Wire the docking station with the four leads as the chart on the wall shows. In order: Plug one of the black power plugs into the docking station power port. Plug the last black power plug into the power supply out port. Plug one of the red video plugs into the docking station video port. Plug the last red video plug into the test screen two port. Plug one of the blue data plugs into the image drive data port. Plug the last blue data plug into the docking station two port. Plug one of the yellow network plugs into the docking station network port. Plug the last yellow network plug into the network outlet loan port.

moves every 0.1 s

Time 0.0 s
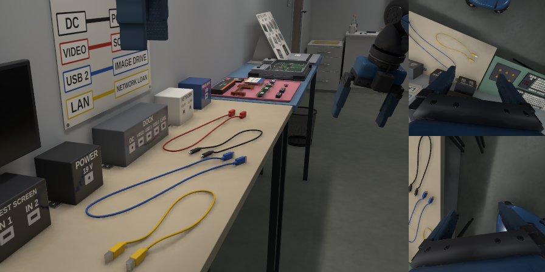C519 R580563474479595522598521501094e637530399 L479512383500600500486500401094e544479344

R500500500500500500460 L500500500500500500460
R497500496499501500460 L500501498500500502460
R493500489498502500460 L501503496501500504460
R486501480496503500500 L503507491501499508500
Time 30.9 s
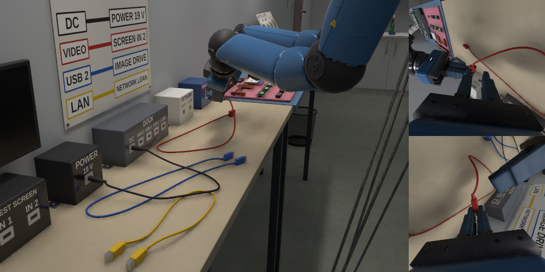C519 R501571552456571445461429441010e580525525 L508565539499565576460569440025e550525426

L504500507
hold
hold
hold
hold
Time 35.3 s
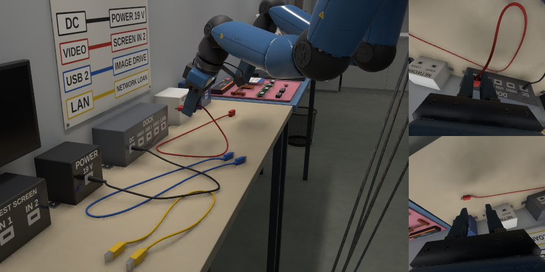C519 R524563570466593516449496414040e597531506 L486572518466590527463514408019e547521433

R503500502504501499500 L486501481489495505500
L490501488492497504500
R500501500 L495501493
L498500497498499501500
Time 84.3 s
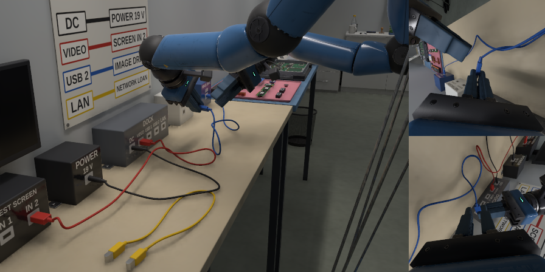C519 R503566521429564470461429441021e611530494 L492570524539571559460571442008e526511437

R490509495
R491509495
R492508496
R492507497
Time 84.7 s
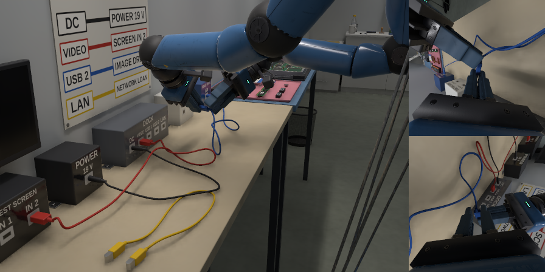C519 R499570519428563471461429441021e610530496 L492570524539571559460571442008e526511437

R493506498
R496503498
hold
hold
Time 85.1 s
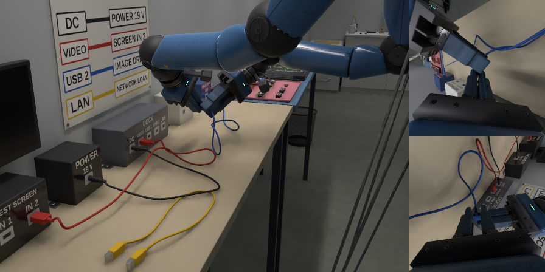C519 R497571518428563471461429441021e609531496 L492570524539571559460571442008e526511437

R500500500500500500479
hold
R500499500
hold
hold
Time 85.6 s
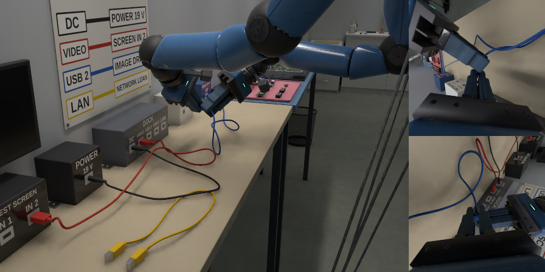C519 R497571518428563471461429441015e609531497 L492570524539571559460571442008e526511437

hold
hold
hold
L500500500500500500522
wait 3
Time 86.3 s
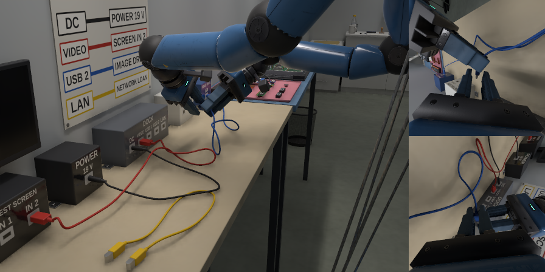C519 R497571518428563471461429441015e609531497 L492570524539571559460571442030e526511437

hold
hold
L499497498
L496491493
L492486485499499499500
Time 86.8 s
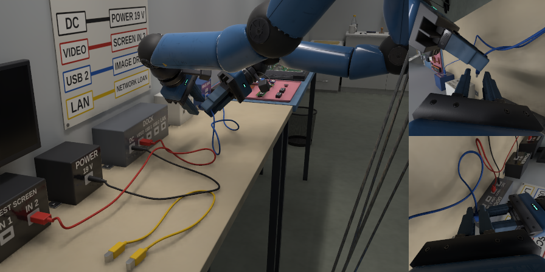C519 R497571518428563471461429442015e609531497 L491569523539571559460571442030e526512436

L488481475498498499500
R500500500502500500500 L487484465495494498500
R498500501504499499500 L488493454490488497500
R496500501506498497500 L491499448488485496500
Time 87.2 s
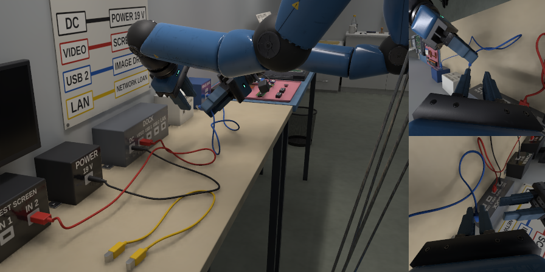C519 R496572518429564472461431439015e609531497 L486563508535574557469567432030e529517427

R494500502509497494500 L492502447487485496500
R493501503513495493500 L491502446486485496500
R490501504516494491500 L491502446486484496500
R488501505519493489500 L491503446486483496500
